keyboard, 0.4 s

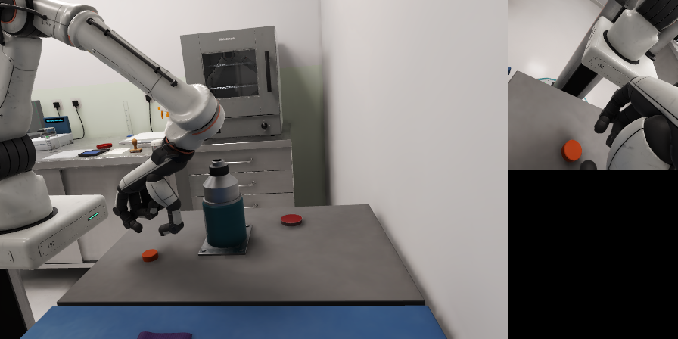R -249 317 657, -2 100 1, -94 -2 35, 27, tips 23 33 154, 24 100 157, 9 62 105, -14 57 94, -30 56 85. Base. Camera 370, -2 28 96, 100 8 0

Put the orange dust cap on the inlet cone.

> a9 f41 s8
